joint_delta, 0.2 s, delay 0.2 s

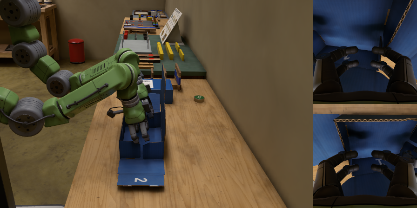R joints -9 -8 53 75 142 127 57, 546 -92 76, 27 17 -95, -1 98 18, 28, tips 18 -22 131, 18 22 131, -18 22 131, -18 -22 131. L joints -13 4 31 86 144 122 61, 574 53 67, 35 -19 -92, 8 98 -17, 28, tips 19 22 131, 18 -22 131, -18 -22 131, -18 22 131. Torso joints 672. Base. Camera 516 -962 603, 8 90 -42, 100 -7 4

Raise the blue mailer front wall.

R504501490504516485508502t500499501i500500500m500500500r500500500 L504503493496512492503501t499501500i500500500m500500500r500504502 B500500500
